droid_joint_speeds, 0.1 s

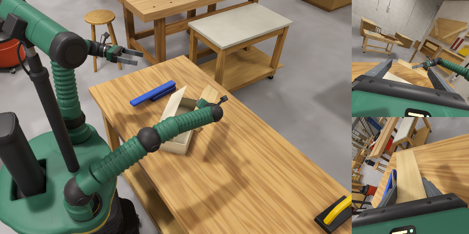R joints -9 58 12 43 44 58 137, 691 147 227, 20 79 -59, 69 -54 -49, 70. L joints 68 6 0 118 81 91 69, 419 397 402, 88 -47 -13, -43 -87 23, 110. Torso joints 643. Base. Camera 209 -863 1223, 22 68 -70, 95 -30 1

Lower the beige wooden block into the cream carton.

[-0.12, 0.08, 0.17, 0.22, 0.11, -0.18, -0.20, 0.46, 0.00, -0.02, 0.00, 0.01, 0.00, 0.00, 0.00, 0.00, 0.001, 0.000, 0.000, 0.00]
